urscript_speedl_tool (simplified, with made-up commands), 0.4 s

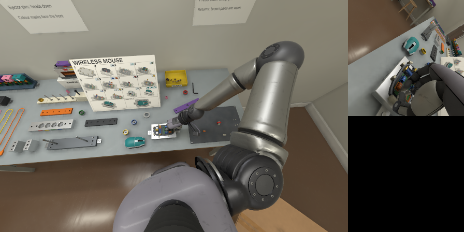R -3 634 229, 0 100 0, -100 0 -8, 4, tips 15 28 91, 15 51 91, 5 36 62, -8 34 56. Base. Head -20 64. Camera 682, 0 90 44, 100 0 0

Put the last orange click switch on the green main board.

speedl(in_tool([0.003, -0.220, 0.010, -0.05, -0.01, 0.21]), a=5)
rq_move(244)
set_thumb([0.000, 0.000, 0.000])
set_index([0.000, 0.000, 0.000])
set_middle([0.000, 0.000, 0.000])
set_ring([0.000, 0.000, 0.000])
set_base([0.000, 0.000, 0.000])
set_head([0.00, 0.00])
